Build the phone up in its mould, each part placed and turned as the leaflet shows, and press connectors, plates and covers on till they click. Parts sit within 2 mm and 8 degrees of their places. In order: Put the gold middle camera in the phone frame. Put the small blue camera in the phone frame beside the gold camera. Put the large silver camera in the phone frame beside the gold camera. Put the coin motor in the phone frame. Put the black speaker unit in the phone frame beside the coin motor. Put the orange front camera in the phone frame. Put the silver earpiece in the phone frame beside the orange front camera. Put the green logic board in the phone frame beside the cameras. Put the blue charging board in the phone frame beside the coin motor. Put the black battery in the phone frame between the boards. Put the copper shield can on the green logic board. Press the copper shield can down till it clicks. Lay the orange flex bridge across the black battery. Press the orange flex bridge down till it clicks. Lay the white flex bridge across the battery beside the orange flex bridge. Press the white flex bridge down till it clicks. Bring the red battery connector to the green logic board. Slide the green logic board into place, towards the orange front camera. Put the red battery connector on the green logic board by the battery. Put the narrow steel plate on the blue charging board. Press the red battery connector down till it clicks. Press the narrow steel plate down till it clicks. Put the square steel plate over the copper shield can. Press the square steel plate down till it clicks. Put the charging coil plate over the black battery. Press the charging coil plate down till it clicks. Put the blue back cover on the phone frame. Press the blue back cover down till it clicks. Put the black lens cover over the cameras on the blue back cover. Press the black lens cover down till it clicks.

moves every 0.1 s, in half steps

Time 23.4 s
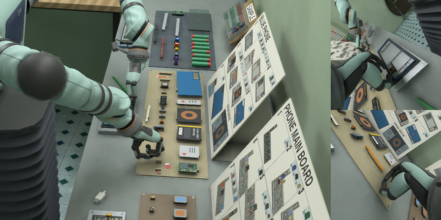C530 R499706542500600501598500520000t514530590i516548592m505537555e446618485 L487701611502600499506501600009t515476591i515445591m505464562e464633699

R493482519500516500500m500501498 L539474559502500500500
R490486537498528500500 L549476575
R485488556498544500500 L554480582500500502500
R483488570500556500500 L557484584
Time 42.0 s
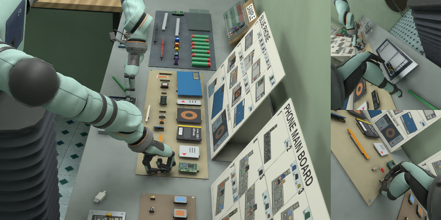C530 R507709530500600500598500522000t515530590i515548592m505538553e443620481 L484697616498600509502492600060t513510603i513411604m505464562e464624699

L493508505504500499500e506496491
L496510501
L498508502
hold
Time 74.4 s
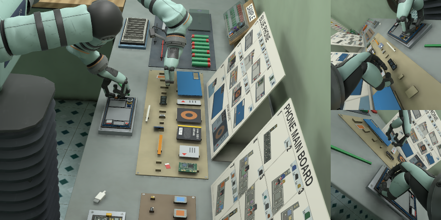C530 R474704614500600501600500495000t515530590i516547591m505538552e469618557 L513697629500600500506500600003t515472591i515449592m505463563e464635699

R498500500
hold
hold
Rt501504498i500497499
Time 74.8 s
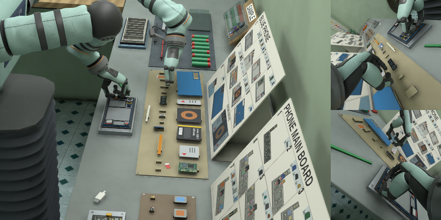C530 R474705614500600501600500495000t515530590i516547592m505538552e469618557 L513697629500600500506500600003t515472591i515449592m505463563e464635699

Rt500501500i500499500
Rt500499500i500501500
Rt500498500
Ri500502500
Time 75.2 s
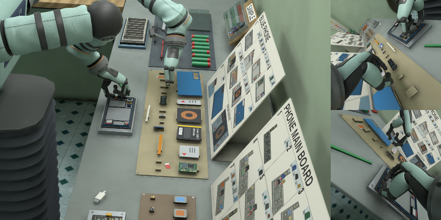C530 R474705614500600501600500495001t515529590i516548592m505538552e469618557 L513697629500600500506500600003t515472591i515449592m505463563e464635699

Rt500499500
hold
hold
R498490498
R499480496500502500500t500498500i500502500
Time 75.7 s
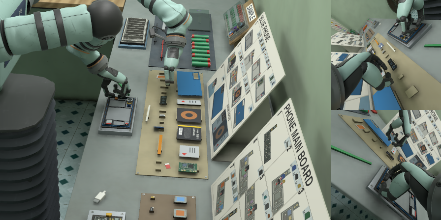C530 R474704614500600501600500494002t515529590i516549592m505538552e469618557 L513697629500600500506500600003t515472591i515449592m505463563e464635699

R507476483500510500500t500492502i499509500m500499504
R520478465500518500500t499488501i498514499m500498506
R534480441500532500500t499487501i498514500m500498506
R547480418500546500500t499490500m500500505 L497496495
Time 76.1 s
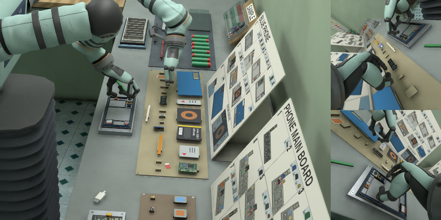C530 R480699605500600501597501475020t514516591i514563592m505535559e469614551 L513697629500600500506500600003t515472591i515449592m505463563e464635699

R555482408498552500500t499495499i499504500m500501504 L497490483
R558484402498556500500 L497486467
R559486400500556500500e501504433 L494488446
R559490400500556500500m500500501 L494494426
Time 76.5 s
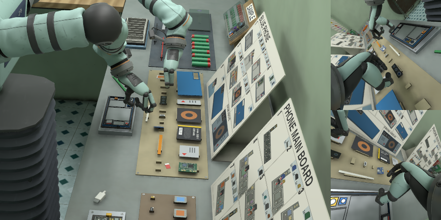C530 R493696583500600501578501438025t513513591i513566591m505537562e470612537 L512696620500600500506500600003t515472591i515449592m505463563e467634695

R561494400498558500500 L494500414e530502442
R559498400498558500500 L494508412e529506436
R559500400498556500500 L493514418e524512437
R558504402498556500500 L494518426e519518442
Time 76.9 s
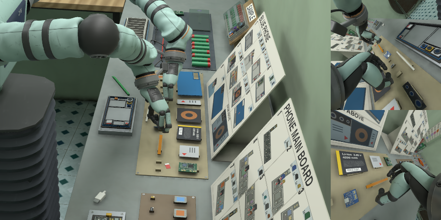C530 R507697561499600501544501410025t513513590i513566591m505536562e469614526 L512699602499600501506499600003t515472591i515449592m505463563e473635682

R558506402498556500500 L494518446e513518456
R558510404500554498500 L495514467e507514469
R555512412500552498500 L496506485
R547514422498546498500
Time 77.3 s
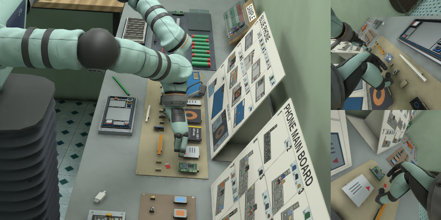C530 R519699543499600501509501400025t513513590i513566591m505536562e469620521 L512702595500600501506499600003t515472591i515449592m505463563e474637675

R533514445498532498500
R520512467498520498500
R509506483 L498496500
hold
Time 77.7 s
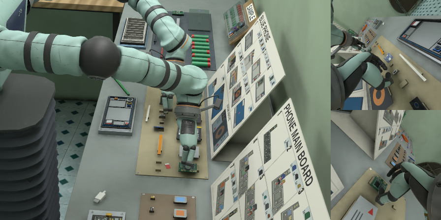C530 R525703534500600501491501400025t513513590i513566591m505536562e469625522 L512702595500600500506500600003t515472591i515449592m505463563e474638675

R498496500500500500500
R498496502
hold
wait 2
R496496501
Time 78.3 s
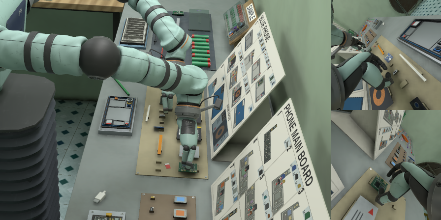C530 R525703534500600501491501400025t513513590i513566591m505536562e469625522 L512702595500600500506500600003t515472591i515449592m505463563e474638675

R495496503
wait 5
R498496500
hold
hold
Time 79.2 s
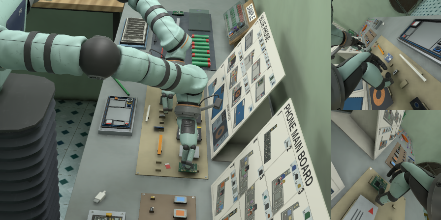C530 R525702534500600501491501400025t513513590i513566591m505536562e469625522 L511702595500600500506500600003t515472591i515449592m505463563e474638675

L492504501500498500500
L486510502
L486510502
L489510502
